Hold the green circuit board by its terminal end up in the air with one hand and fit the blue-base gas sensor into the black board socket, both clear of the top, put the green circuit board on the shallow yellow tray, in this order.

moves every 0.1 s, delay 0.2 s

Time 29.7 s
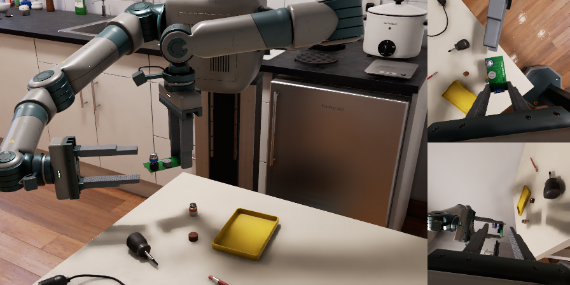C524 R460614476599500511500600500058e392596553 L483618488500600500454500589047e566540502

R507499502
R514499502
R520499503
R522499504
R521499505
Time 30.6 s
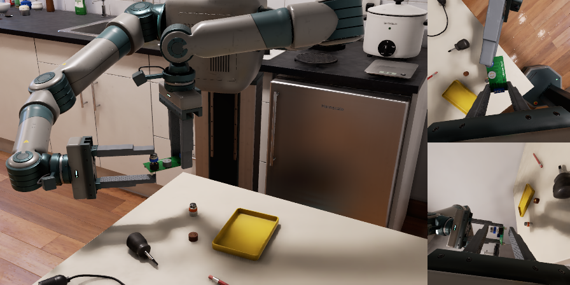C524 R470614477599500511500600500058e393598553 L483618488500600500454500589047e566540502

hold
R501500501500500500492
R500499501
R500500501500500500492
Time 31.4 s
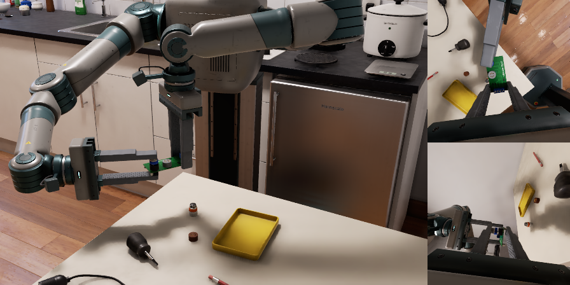C524 R471614477599499511501600501039e393598553 L483618488500600500454500589047e566540502

R501498502499500501522
hold
hold
R500499501500500500500
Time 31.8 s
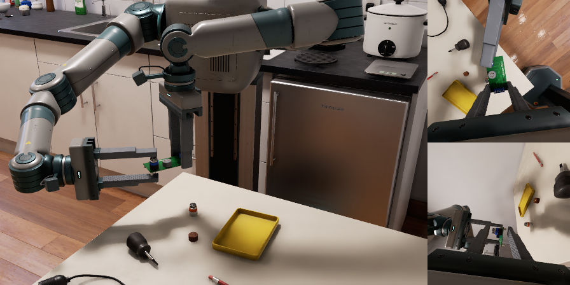C524 R471614477599499511501600500050e393598553 L483618488500600500454500589047e566540502

hold
hold
hold
R495499501
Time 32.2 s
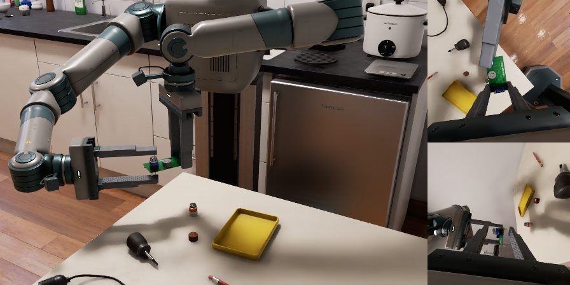C524 R471614477599500511500600500058e393598553 L483618488500600500454500589047e566540502

R489499501
R481499500
R477499499
R478499499
R483499500497500499500
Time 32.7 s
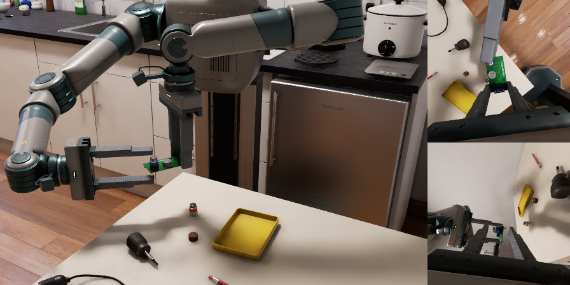C524 R468614477599500511500600500058e393598553 L483618488500600500454500589047e566540502

R491499501478500497500
R496500502458500495497
R500499502443500493500
R500499502437500492500
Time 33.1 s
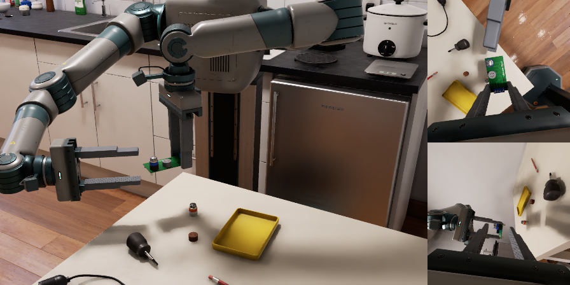C524 R461614476599499511501600493058e393597553 L483618488500600500454500589047e566540502

R501499502436500492497
R501499502436500492500
R501499502436500492497
R501498502439500492500e508503497
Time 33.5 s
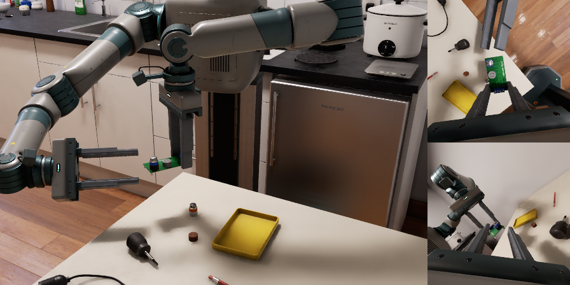C524 R460614476599500511508570429052e395600553 L483618488500600500454500589047e566540502

R506494504457500494497
R511489505
R518484507493500498497
R523482508
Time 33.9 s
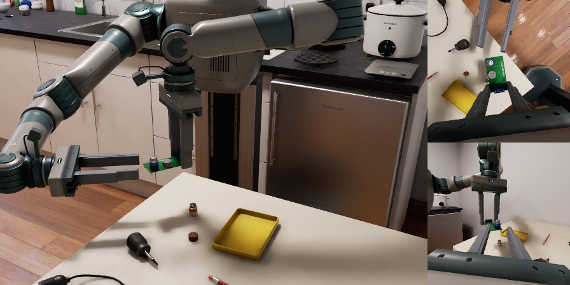C524 R461614476599500511511507401046e395602554 L483618488500600500454500589047e566540502

R523485507500500499497
R519491505
R512496503500500500497
hold
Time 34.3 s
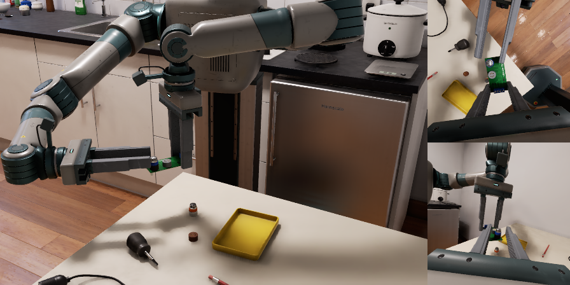C524 R468609478599499511511500401040e393603555 L483618489500600500454500589047e566540502

R502499502500500500497
hold
R500499502500500500497
hold
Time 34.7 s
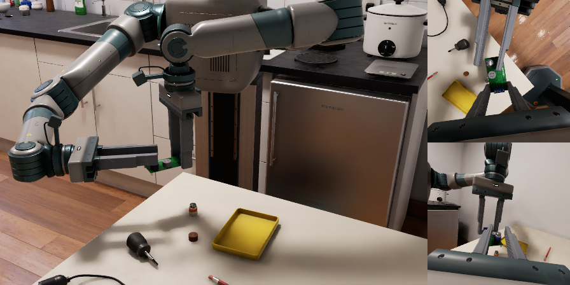C524 R471608478599499511511500401034e393603556 L483618488500600500454500589047e566540502

R500499502500500500497
hold
R501499501500500500497
hold
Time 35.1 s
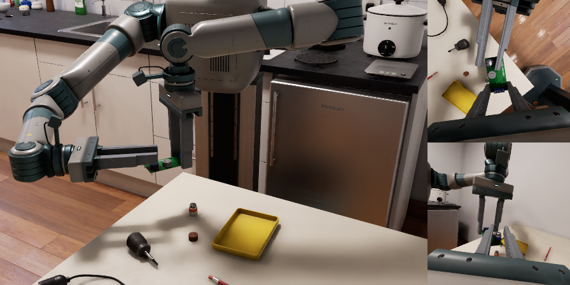C524 R471608478599499511511500401028e393604556 L483618488500600500454500589047e566540502

R501499501500500500497
R500499502
R500499502500500500497
hold
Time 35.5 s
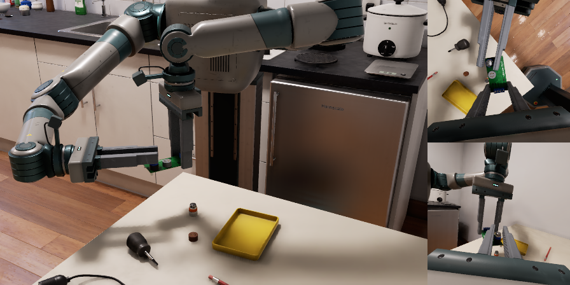C524 R471608478599499511511500401022e393604555 L483618488500600500454500589047e566540502

R500498502500500500497
hold
R500499502500500500497
hold
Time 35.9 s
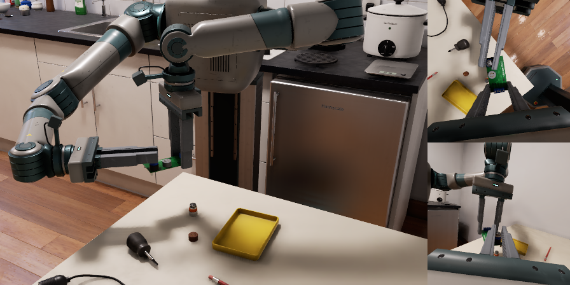C524 R471608478599499511511501401016e393604556 L483618489500600500454500589047e566540502

hold
R501499501500500500496
R501498501500500500509
hold
R500497502
R500497502
